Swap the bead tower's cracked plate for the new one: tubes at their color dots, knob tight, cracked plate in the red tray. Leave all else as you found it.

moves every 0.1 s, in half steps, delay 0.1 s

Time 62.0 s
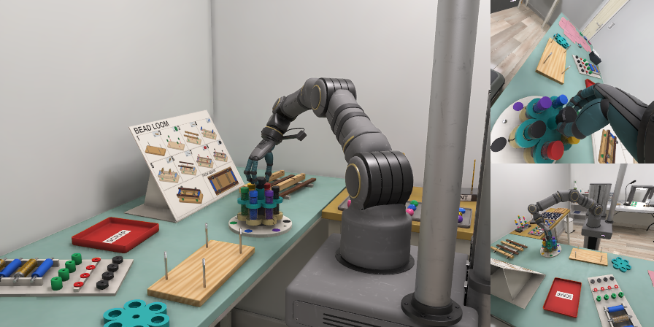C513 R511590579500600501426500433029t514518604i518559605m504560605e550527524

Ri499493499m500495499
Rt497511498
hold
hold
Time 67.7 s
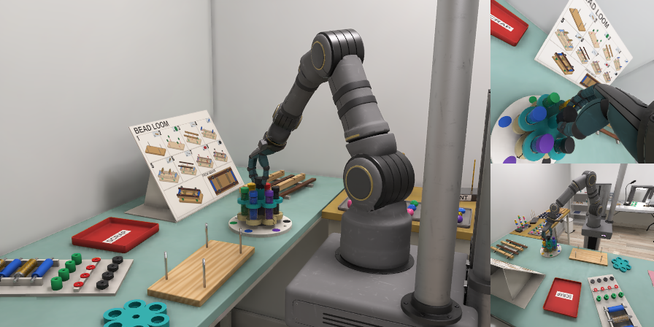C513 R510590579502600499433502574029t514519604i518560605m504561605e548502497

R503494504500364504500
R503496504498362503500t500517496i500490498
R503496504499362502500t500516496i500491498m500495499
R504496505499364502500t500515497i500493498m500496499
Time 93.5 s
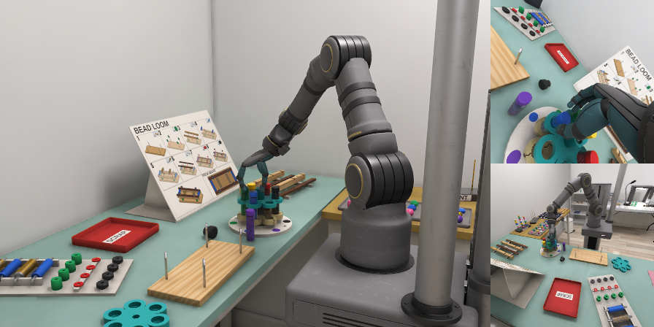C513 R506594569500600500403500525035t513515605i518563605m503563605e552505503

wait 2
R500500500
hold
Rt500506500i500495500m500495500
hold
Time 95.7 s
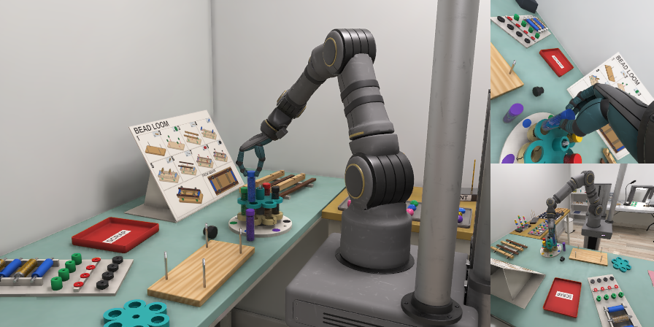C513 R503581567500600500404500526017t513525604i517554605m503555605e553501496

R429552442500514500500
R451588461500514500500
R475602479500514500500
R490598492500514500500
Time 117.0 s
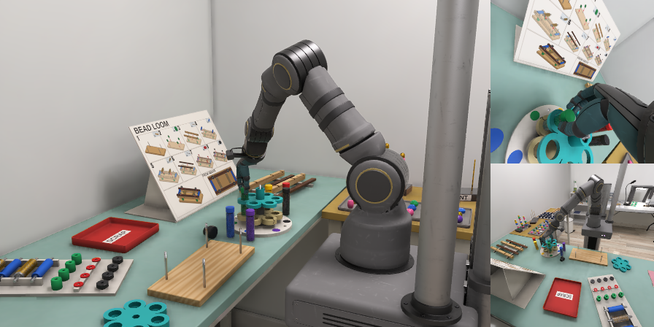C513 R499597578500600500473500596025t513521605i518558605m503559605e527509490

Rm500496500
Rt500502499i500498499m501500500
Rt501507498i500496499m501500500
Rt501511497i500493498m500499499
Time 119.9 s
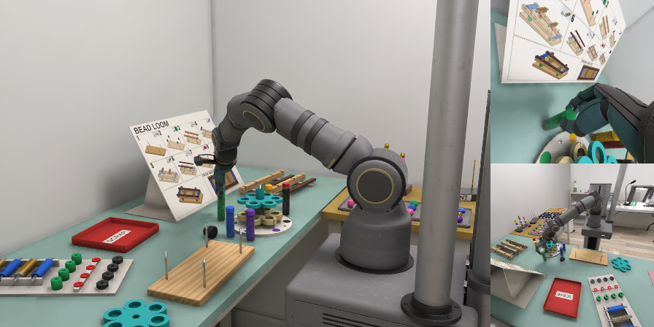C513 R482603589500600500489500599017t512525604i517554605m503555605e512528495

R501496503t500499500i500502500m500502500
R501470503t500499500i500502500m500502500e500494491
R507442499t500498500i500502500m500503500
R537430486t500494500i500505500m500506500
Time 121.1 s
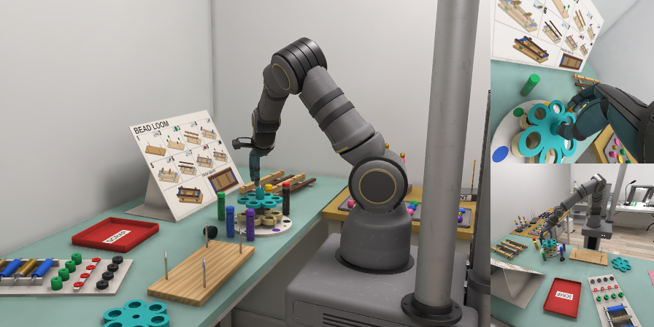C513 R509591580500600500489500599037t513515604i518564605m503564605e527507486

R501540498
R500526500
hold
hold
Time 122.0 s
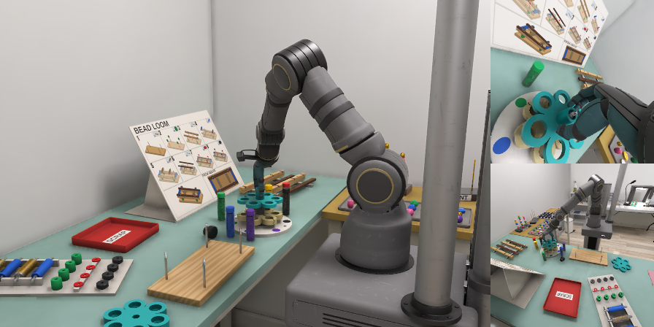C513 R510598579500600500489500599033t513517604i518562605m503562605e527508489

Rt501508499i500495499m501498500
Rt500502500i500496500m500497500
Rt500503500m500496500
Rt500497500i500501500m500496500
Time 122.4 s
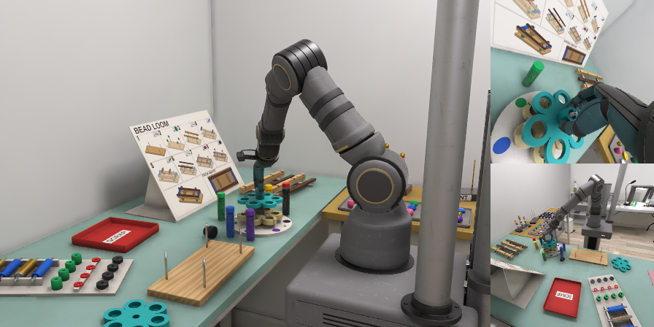C513 R510598579500600500489500599022t513522604i518556605m504558605e527508489

Rt500502499i500498499m500501500
Rt501509497i500495498m500499499
Rt501516496i500490497m500497498
R500494500t501516496i499489497m500496499
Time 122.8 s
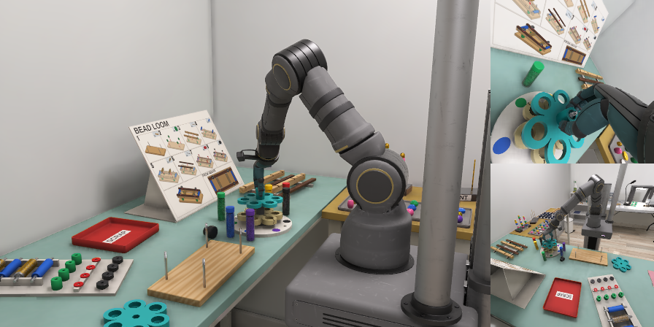C513 R510598579500600500489500599020t513523604i518555605m504556605e527508489

R500486500t501514496m500496499
R499472502
R499456502
R499440502
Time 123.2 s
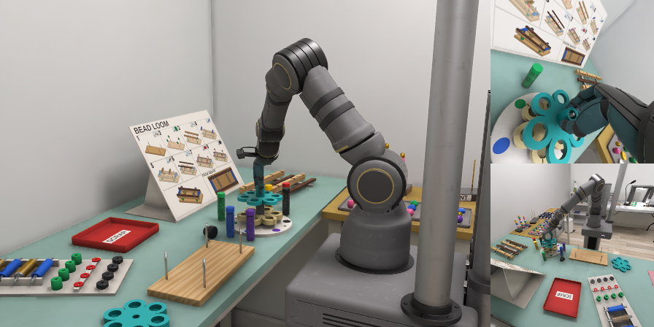C513 R510596579500600500489500599018t513525604i517555605m503556605e528508488

R500428500
R489430519500498500500
R471442552500494500500
R453466588500492500500
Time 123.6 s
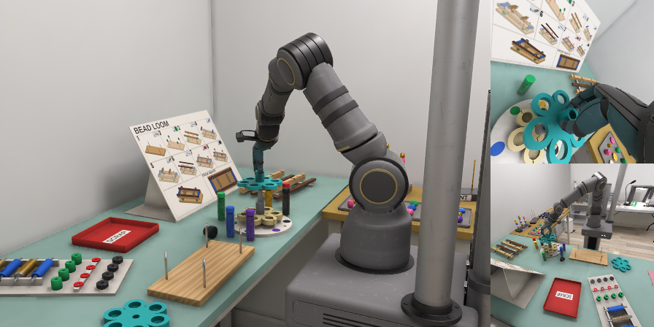C513 R509584581500600500489500599018t512525604i517555605m503556605e529505484

R442494609500490500500
R435518617500490500500
R434534619502490501500
R437552614502490501500
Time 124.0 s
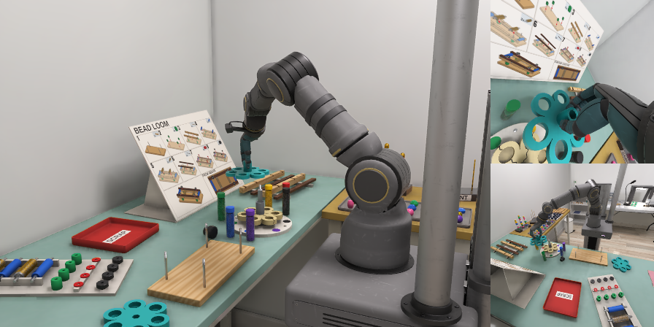C513 R500583598501600500483501599018t512525604i517555605m503556605e525514497

R442570605501490503500
R454596582501490503500
R471618552501490503500
R485624526502490501500
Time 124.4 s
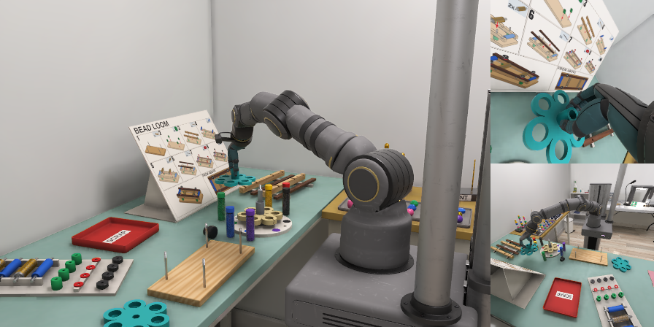C513 R491595615501600499478501597018t512525604i517555605m503556605e524535515

R494614510502490501500
R498588503502492501500
R500558500
R500534500
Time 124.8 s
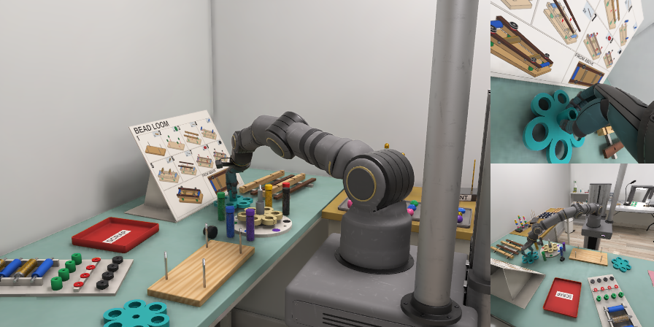C513 R490613617500600500473500596018t512525604i517555605m503556605e525548521

hold
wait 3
Rt501507498i500495498m500498499
R500498500500498500500t500500499i500499500m500499500
Rt500499500i500501500m500501500
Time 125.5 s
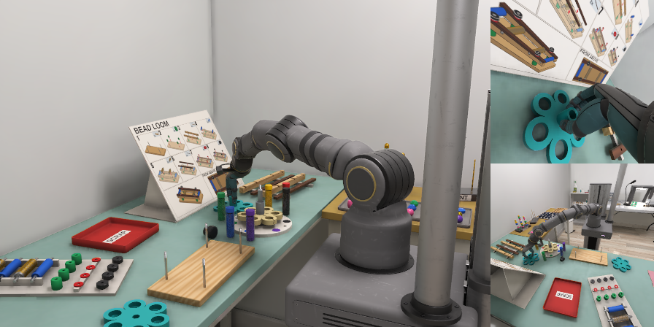C513 R489617617500600500472500596018t512524604i517555605m503556605e525550521

R500494500500500500500t500499500i500502500m500502500
R501468498t500499500i500502500m500503500
R503438495t500498500i500503500m500503500
R516418472500504500500t500493500i500507500m500507500e482420463
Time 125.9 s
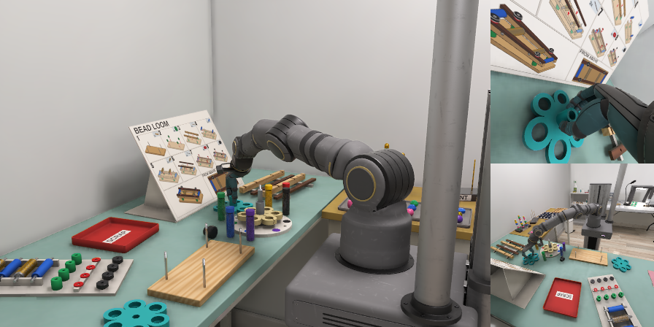C513 R489615617500600500472500596023t512522604i517557605m503558605e525549521

R528416445500508500500
R542422420500510500500t501494500i500505500
R549428408498512499500
R553432404498512499500t501498500
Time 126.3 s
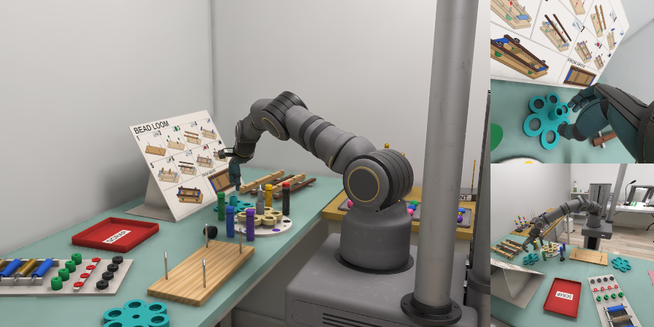C513 R493602610500600501475499597035t512516604i517564605m503564605e522533512

R554434402498512499500t500499501
R554438402498512499500
R554446402498512499500
R550480409498512499500
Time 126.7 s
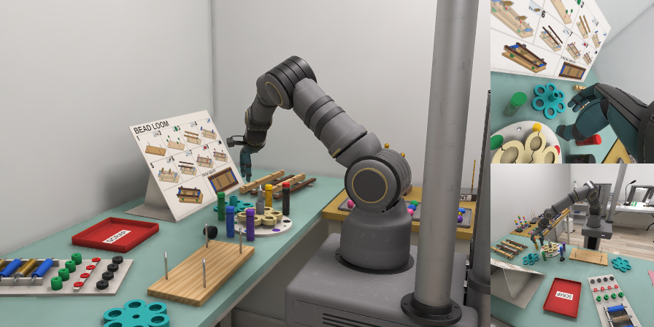C513 R502590594500600501482499598038t513514604i517564605m503565605e525515497

R544518421498512499500
R529550448
R515568474
R507576492498502499500
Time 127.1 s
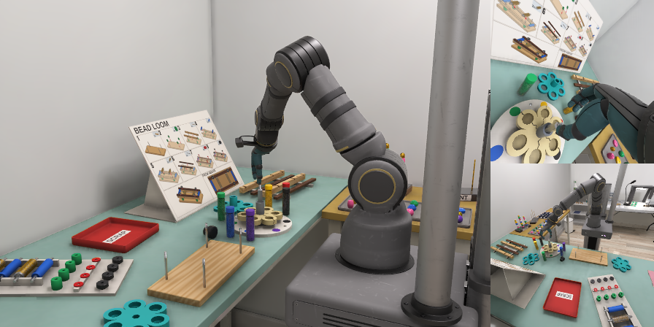C513 R509590580500600501488499599038t513514605i517564605m503565605e528507486

R503578499
R500568500
R499552502
R499532502
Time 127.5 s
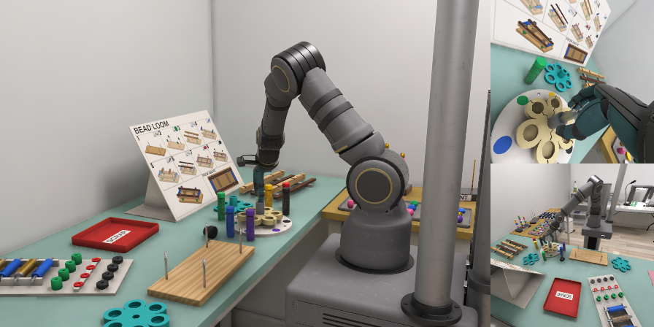C513 R510603579500600500489500599038t513514605i517564605m503565605e527510491

hold
R500504500
hold
hold
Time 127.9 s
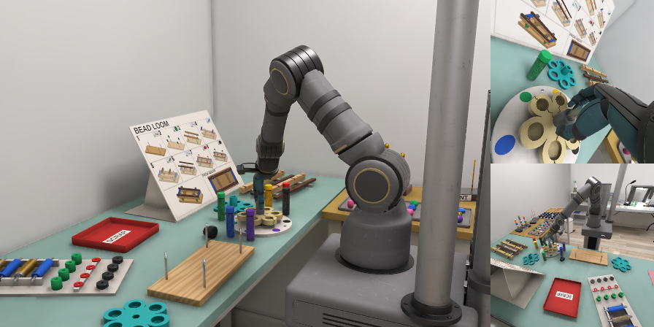C513 R510607579500600500489500599038t513514605i517564605m503565605e526511493

Rt500506500i500495501m500495501
Rt500511500i500489501m500490501
Rt500504499i500498500m500499500
Rt501509498i500494498m500497499
Rt500503500i500496499m500496500
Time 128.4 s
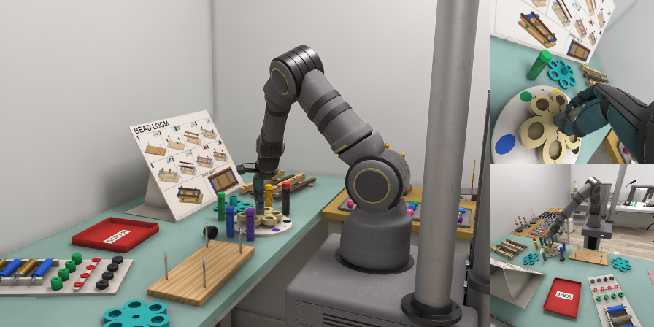C513 R510607579500600500489500599024t513521605i517557606m503558606e527511493

Rt500502500i500494500m500497500
Rt500506499i500493499m500497499
Rt501512496i500490497m500497498
R500492500
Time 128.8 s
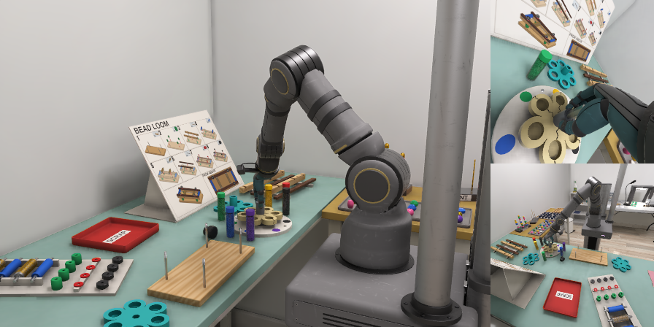C513 R510607579500600500489500599021t513522604i518555606m503556605e527511493

R500480500t502513496m500496499
R500456500t502512497i499491498
R499430502
R499404502
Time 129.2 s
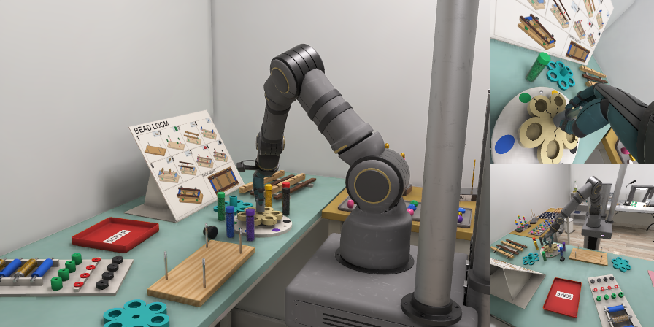C513 R510604579500600500489500599018t513524604i518554605m503555604e527510492

R500386500
R487390499500498500500e507480454
R461414497500496500500
R432460494500492500500
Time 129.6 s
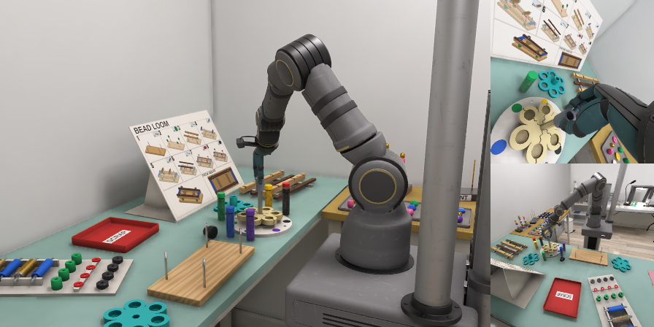C513 R510587579500600500489500599018t513524604i518554606m503555605e529506484

R414512491500492500500
R405552491500490500500
R403574490500490500500
R405580491500490500500
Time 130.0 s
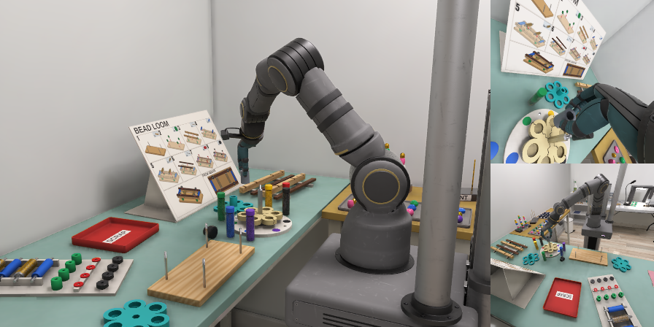C513 R497585578500600500484500599018t513524604i518554606m503555605e523509482

R406582489500490500500
R407584490500490500500
R412588490499490502500
R424586492499490502500
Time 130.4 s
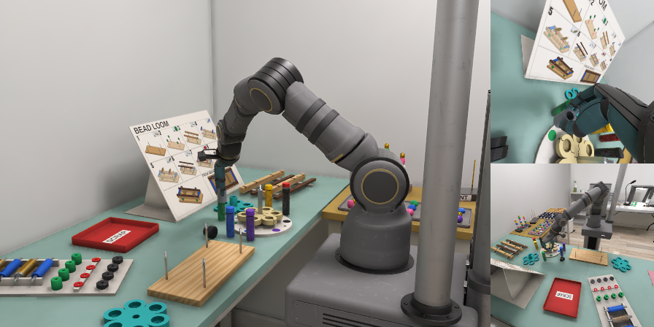C513 R481599576501600500478500598018t513524604i518554606m503555605e515518485

R443580496501490503500m501498500
R463566496502492501500
R483548497
R494528499
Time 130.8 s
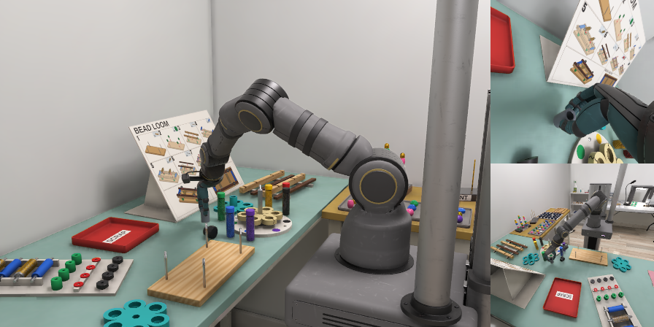C513 R470613575500600500473500596018t513524604i518554606m503556605e509528488

R500514500
hold
hold
hold
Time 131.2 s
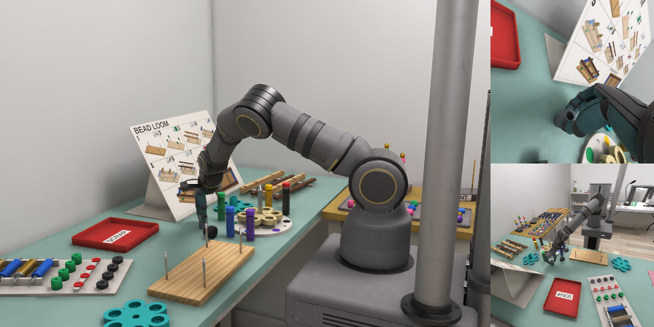C513 R469616575500600500472500596018t513524604i518554606m504556605e508530489

hold
Rt501506499i500495499m500498500
Rt501500500i500499500m500499500
Rt500499500i500501500m500501500
R499496502t500499500i500502500m500502500
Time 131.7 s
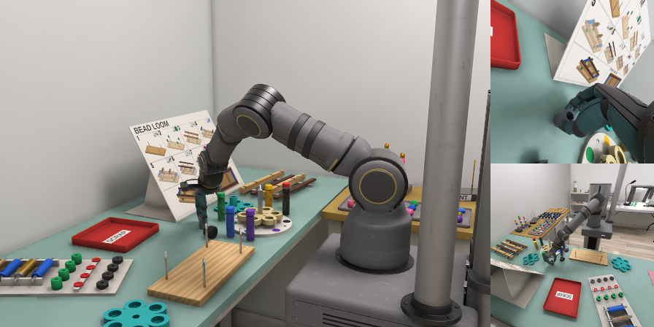C513 R469616575500600500472500596020t513522604i518555606m504556605e508530489

R499470502t500499500i500503500m500503500
R503438502499498502500t500498500i500503500m500504500
R521408503496492511500t500492500i500509500m500508500
R547396506492486518500t500493500i500507499m500506500
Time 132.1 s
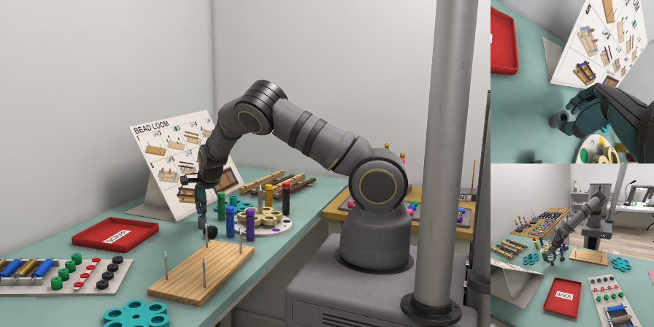C513 R469611575499600500471500596025t513521604i518558606m504559605e509528488

R580404512490482526500
R604422514489480528500e646404551
R622440515488480530500e653426550
R629450515488478530500e640448541
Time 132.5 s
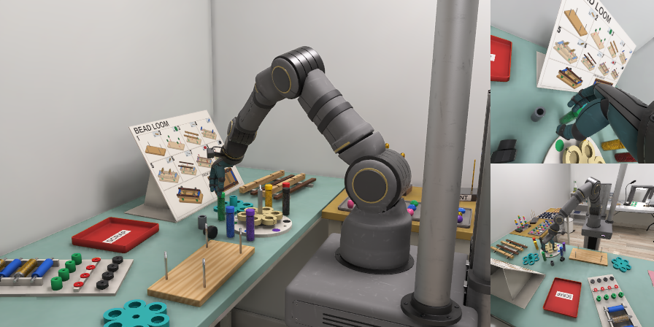C513 R482596576485599493462501593037t513515604i518564605m504564605e527511494

R628458516486478529500e618468531
R621464517486478529500
R603472516484478528500
R580480512484480528500
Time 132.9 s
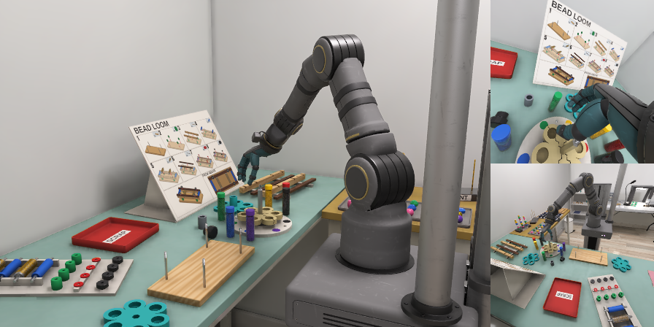C513 R503589578470594483451500587037t513515604i518565605m504564605e548504500

R550488509489486519500
hold
R506498501
hold
